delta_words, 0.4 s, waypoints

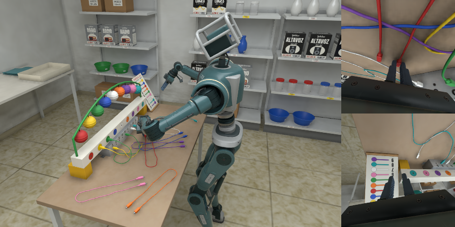R -65 687 1756, -56 82 -4, 7 0 -100, 22. L -177 870 1374, -9 82 57, -99 0 -15, 11. Base. Camera 890, 0 46 89, 100 1 0

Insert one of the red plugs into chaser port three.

L left 8 up 42 near 13 ccw 5 close 11
